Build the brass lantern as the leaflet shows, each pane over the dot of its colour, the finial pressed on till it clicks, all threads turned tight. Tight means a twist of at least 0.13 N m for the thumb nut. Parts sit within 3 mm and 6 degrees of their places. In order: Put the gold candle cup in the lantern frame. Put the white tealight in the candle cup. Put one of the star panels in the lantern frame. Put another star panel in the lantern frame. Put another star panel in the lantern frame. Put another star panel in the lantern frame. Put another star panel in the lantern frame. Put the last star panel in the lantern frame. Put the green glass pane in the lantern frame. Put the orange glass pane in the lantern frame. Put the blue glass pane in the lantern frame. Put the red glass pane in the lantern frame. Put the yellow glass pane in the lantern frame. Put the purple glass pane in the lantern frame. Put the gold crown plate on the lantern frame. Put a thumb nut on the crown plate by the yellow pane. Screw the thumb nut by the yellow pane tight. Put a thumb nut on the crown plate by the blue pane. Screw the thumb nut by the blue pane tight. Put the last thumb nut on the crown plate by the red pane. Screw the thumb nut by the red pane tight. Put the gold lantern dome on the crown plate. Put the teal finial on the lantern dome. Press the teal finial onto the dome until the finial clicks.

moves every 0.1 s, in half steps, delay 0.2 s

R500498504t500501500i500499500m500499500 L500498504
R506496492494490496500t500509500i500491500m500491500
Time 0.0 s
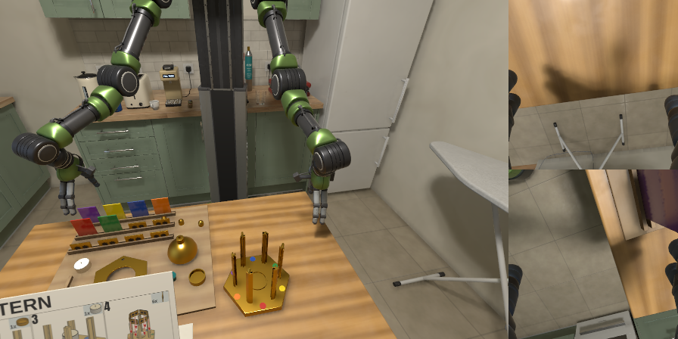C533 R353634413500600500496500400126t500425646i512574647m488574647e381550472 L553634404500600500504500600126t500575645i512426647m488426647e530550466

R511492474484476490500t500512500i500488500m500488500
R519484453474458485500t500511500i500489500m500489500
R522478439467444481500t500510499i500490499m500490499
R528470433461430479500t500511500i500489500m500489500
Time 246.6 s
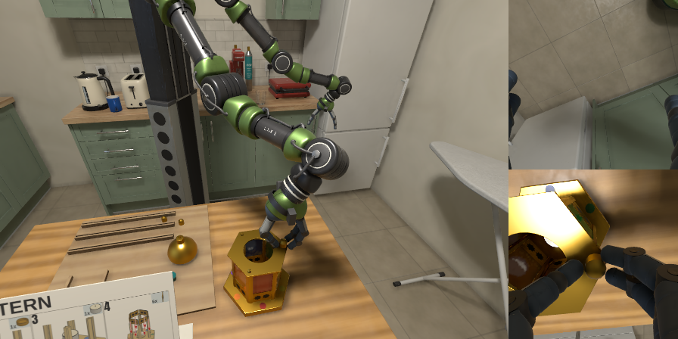C533 R519615348501600501593499536017t500483645i512515646m488518646e476550420 L599632575500600500405500531126t500575645i512426647m488426647e533548571

R496498500498344500500t500498501i500503501
R498498500496344500500t500503501i500497501m500497501
R498498500496344500500m500496501
R500496500496352498500t500505500i500495500m500495500
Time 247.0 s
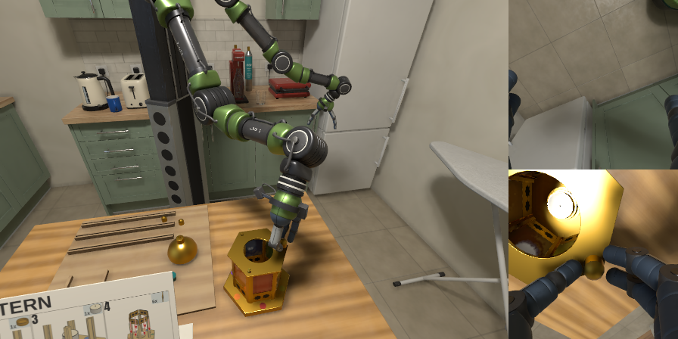C533 R519615348501600502544498590020t500481645i512518646m488519646e469558428 L599632576500600500405500531126t500575645i512426647m488426647e533548571

R500496498496394498500t500500499i500495500m500494500
R500496498496450498500t500504498i500498499m500498499
R498498500498526500500t500507497i500496498m500496498
R496498502500586500500t500511496i500494497m500494497
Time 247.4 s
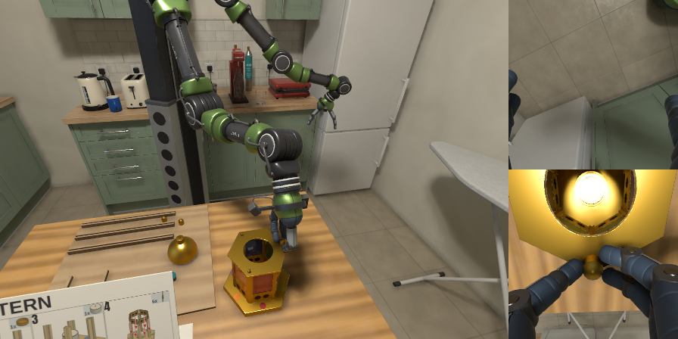C533 R519615348500600501467499594013t500483646i512513647m488514647e460564433 L599632575500600500405500531126t500575645i512426647m488426647e534548571

R496498502500628500500t500506498i500497499m500496498
R494498502500646500500t500507498i500498499m500496499
R494496502498652502500t500508497i500497499m500496498
R494496502498654502500t500510496i500496498m500495498
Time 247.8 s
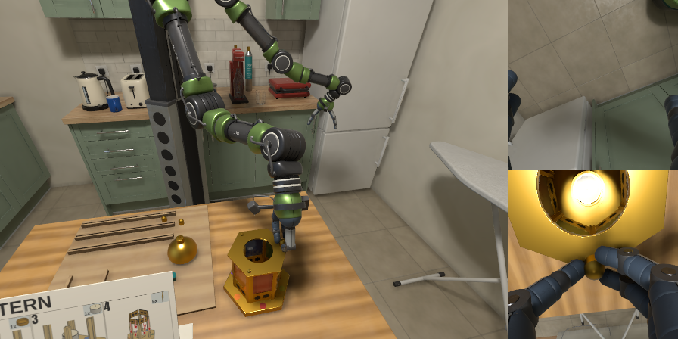C533 R519615348500600501494499600009t500485645i512510645m488512646e463563432 L599632575500600500405500531126t500575645i512426647m488426647e534548571

R494496504498656504500t500510496i500495498m500494498
R496496504498656502500t500511496i500494498m500493498
R496496504500654502500m500492497
R496496504500646502500t500508497i500495498m500494498
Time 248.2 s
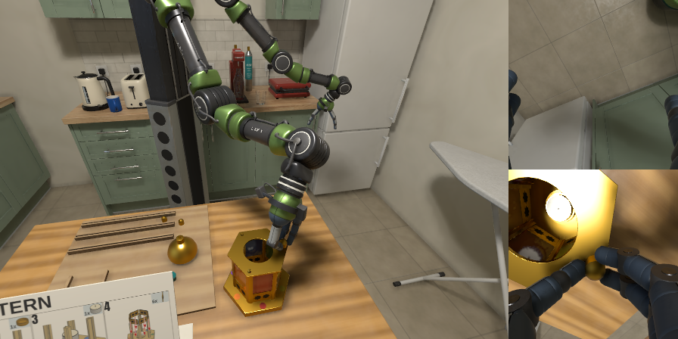C533 R519615348501600501577498564008t500486644i512510645m488512646e474552422 L599632575500600500405500531126t500575645i512426647m488426647e533548571

R494494504500608504500t500502499i500498499m500498499
R494494504500558504500t500499500i500501500m500501500
R496496502500480502500t500498500i500502500m500502500
R496496500500416500500t500496500i500503500m500503500
